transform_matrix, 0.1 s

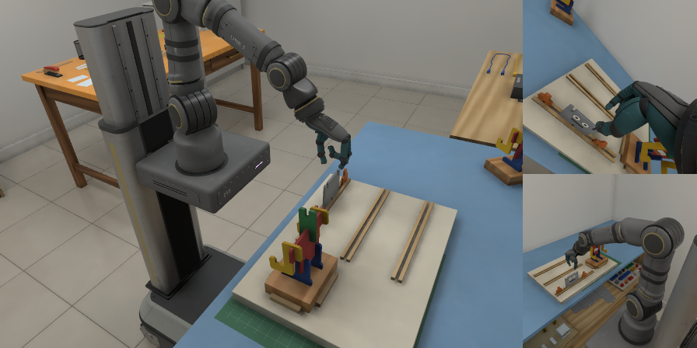R 451 2 142, 0 -1 -100, 100 -2 0, 16, tips 13 19 104, 13 59 106, 5 37 62. Base. Camera 707 -646 586, -47 68 -56, 84 54 -5
matrix: 0.020 1.000 0.000 0.451 1.000 -0.020 -0.006 0.002 -0.006 0.000 -1.000 0.142; gripper: 0.016; thumb: 0.013 0.019 0.104; index: 0.013 0.059 0.106; middle: 0.005 0.037 0.062
base: 0.000 0.000 0.000

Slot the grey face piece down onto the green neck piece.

matrix: 0.001 1.000 -0.003 0.448 1.000 -0.001 -0.001 0.013 -0.001 -0.003 -1.000 0.129; gripper: 0.017; index: 0.012 0.059 0.105
